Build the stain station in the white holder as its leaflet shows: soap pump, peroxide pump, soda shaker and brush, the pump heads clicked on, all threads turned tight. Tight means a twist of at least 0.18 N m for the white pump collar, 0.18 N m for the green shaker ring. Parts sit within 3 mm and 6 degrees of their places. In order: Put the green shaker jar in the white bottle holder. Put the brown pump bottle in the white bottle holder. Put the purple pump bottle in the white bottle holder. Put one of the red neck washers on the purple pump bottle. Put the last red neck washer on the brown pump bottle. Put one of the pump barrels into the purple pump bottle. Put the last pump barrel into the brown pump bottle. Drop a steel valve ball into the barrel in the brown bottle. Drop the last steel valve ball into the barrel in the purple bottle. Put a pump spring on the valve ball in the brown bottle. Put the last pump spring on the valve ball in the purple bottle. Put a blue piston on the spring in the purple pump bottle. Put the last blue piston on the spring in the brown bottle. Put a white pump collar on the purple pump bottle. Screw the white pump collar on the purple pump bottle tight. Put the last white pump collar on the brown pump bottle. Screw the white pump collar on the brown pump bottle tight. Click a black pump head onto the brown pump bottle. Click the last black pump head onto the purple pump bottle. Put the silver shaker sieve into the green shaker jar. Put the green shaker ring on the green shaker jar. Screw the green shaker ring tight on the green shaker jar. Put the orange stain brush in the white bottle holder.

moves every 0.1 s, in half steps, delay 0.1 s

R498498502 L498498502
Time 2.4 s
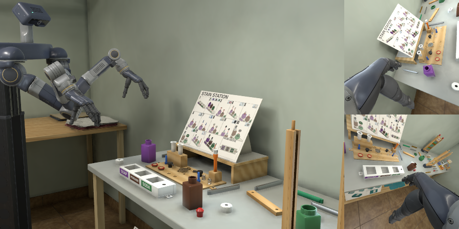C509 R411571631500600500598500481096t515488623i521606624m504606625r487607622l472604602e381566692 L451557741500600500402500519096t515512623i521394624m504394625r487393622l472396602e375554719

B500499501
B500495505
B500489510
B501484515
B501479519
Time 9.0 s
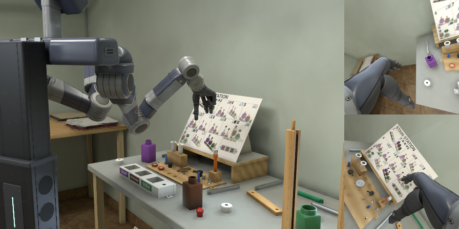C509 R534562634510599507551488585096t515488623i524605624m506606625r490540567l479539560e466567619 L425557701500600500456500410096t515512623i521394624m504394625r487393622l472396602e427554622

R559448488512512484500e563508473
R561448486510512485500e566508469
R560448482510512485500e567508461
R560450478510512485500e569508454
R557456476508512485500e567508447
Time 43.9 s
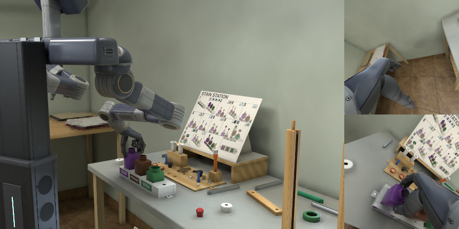C509 R456614661499600502583500556051t515513624i523579626m506579625r490543556l478542551e500561605 L356557736500600500456500410096t515512623i521394624m504394625r487393622l472396602e393539670

R502506498
hold
hold
Rt502519497
Rt502514499i500493499m500493499
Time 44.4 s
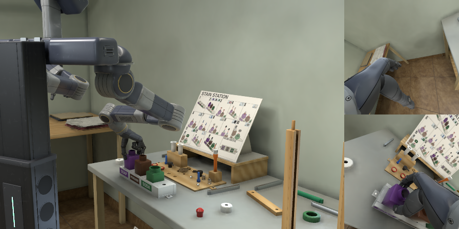C509 R456615661499600502583500556051t515513624i523579626m506579625r490543556l478542551e500561604 L356557736500600500456500410096t515512623i521394624m504394625r487393622l472396602e393539670

Rt500505500i500498500m500498500
R499500496500498500500t499499500i500501500m500501500
Rt499498500i500502500m500502500
R500496498500502500500t500497500i500503500m500503500
R500478498t500496500i500504500m500504500
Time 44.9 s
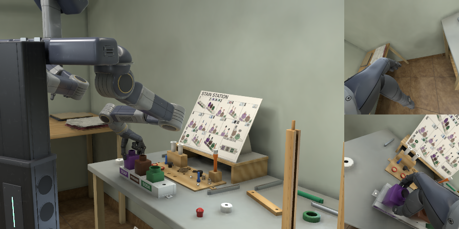C509 R456615661499600502583500556056t515510625i524581626m506581626r490543556l478542551e500561604 L356557736500600500456500410096t515512623i521394624m504394625r487393622l472396602e393539670

R502456500500498500500t500495500i500507500m500507500r500500503l501498503
R509438509500490500500r500499503l501497505e519464508
R521430523500478500500t500498500r500498507l501498506
R538450543500458498500r500499503
R552478560500444498500l500500504
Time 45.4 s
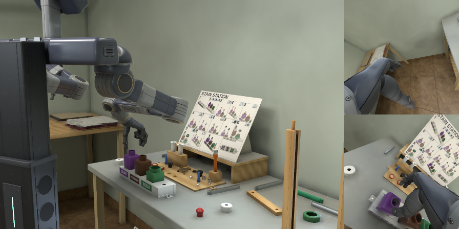C509 R460601667500600501572499569067t515505625i524588626m506588626r490541561l479539557e506552604 L356557736500600500456500410096t515512623i521394624m504394625r487393622l472396602e393539670

R560504569500436500500r500500502l500500502e549466457
R560522571500434500500l500500502e539474460
R557542567500438500500e524488470
R553556562500442500500r500500502
R541574549502454500500
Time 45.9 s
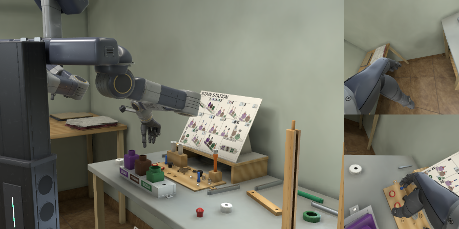C509 R474607684500600499527501596067t515505625i524588626m506588626r490541563l478539559e515547596 L356557736500600500456500410096t515512623i521394624m504394625r487393622l472396602e393539670

R529586534502468502500r500500502
R516578516502482502500e485528506
R507558505502492500500r500499501
R500532498
hold
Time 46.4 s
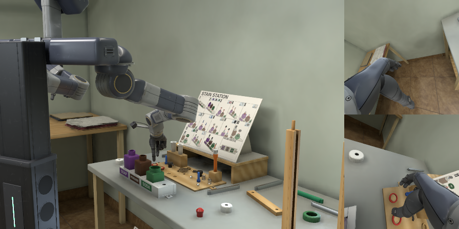C509 R479625691500600500506500600067t515505625i524588626m506588626r490540566l478539559e512553596 L356557736500600500456500410096t515512623i521394624m504394625r487393622l472396602e393539670

hold
R500500498
R500504498t500503500i500497500m500496500
R500516498t500511500i500489500m500489500
R498530498
R498534498t500508500i500496500m500495500
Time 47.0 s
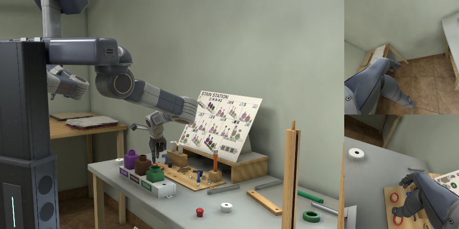C509 R480628691500600500506500600055t515511625i524581626m506581626r490540566l478539559e511555596 L356557736500600500456500410096t515512623i521394624m504394625r487393622l472396602e393539670

R500528498t500503500i500498500m500497500
R499516496t501500500i500498500
Rt501506499i500494499m500495499r500500499l501500499
Rt500503499i500498499m500498499r499500500l501500500
Rt499500500i500501500m500501500
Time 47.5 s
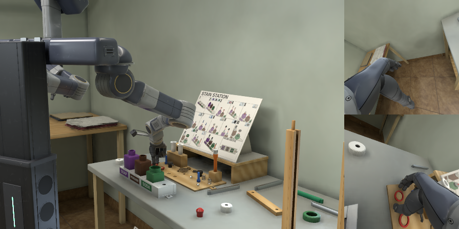C509 R479633691500600500506500600044t515517625i524576625m506576625r490540566l479539559e510557596 L356557736500600500456500410096t515512623i521394624m504394625r487393622l472396602e393539670

Rt500502500i500497500m500497500r500500501
R498500498t500503500m500496500
R498502498t500505500m500495500
Rt500504500i500496500m500496500
Rt500504500i500496500m500496500
Rt500504500m500495500
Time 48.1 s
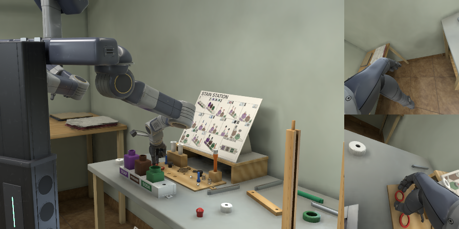C509 R479633691500600500506500600033t515522624i524571625m506570625r490540566l479539559e510557596 L356557736500600500456500410096t515512623i521394624m504394625r487393622l472396602e393539670

Rt500504500i500496500m500496500
Rt500504500i500496500m500495500
Rt500499500i500496500m500501500
Rt500501500i500501500m500499500
R500496498t500506499i500499500m500497499r500500499
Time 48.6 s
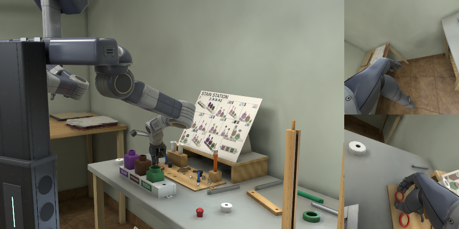C509 R479633691500600500506500600027t515524625i524565625m506567626r490540566l479539559e510557596 L356557736500600500456500410096t515512623i521394624m504394625r487393622l472396602e393539670

R499474496t501511497i499498499m500495498r500500497l500500498e508484501
R497448494t501513497i499495499m500494498e516470500
R490422485r500500497l500500497e524462495
R480406472i499494499m499493498r500500497e527460488
R466408456r500500497l501501498e526464482
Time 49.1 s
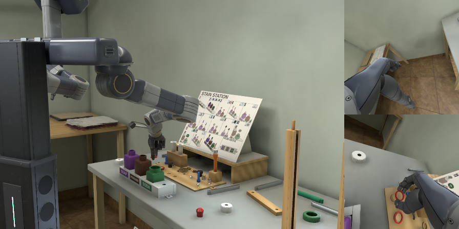C509 R477618688500600501506499600024t515527624i524566625m506566625r490540562l479539556e515550594 L356557736500600500456500410096t515512623i521394624m504394625r487393622l472396602e393539671

R454418444r500500497l501501498e522470481
R445434433e516482482
R440450425r500500497l500500498e512488484
R435466420e507498489
R437480422t500511498r500501498l500500498e501510492
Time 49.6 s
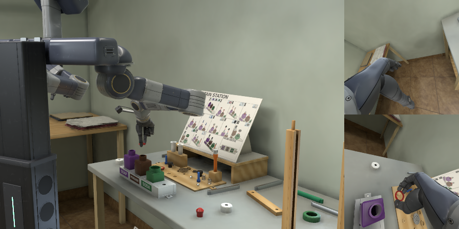C509 R464602672500600501506499600024t515526624i524565625m506565625r491540559l479540554e519545590 L356557736500600500456500410096t515512623i521394624m504394625r487393622l472396602e393539670

R452506442e496518497
R471526466e494518499
R488522483m501495498r499501499l500501499
R497508494
hold
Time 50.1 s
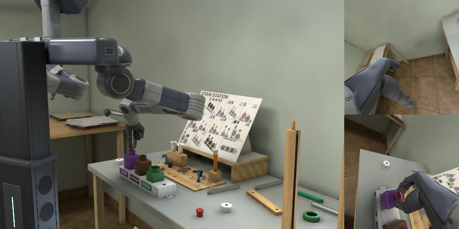C509 R455605661500600500506500600024t515526625i523565625m506565625r490541557l479541552e518549588 L356557736500600500456500410096t515512623i521394624m504394625r487393622l472396602e393539670

Rr500501499l500501499
hold
R500504498502500502500
R500508498503500506500
R499510496
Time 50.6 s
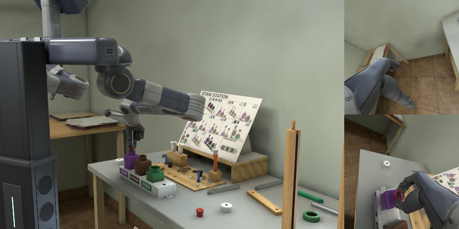C509 R455606661498600501506499600024t515526625i524565625m507565625r490542556l478542551e519550587 L356557736500600500456500410096t515512623i521394624m504394625r487393622l472396602e393539670

R501510496
hold
hold
hold
R500500498500498500500t500506499i500497499m500497499
Rt501500500i500499500m500499500
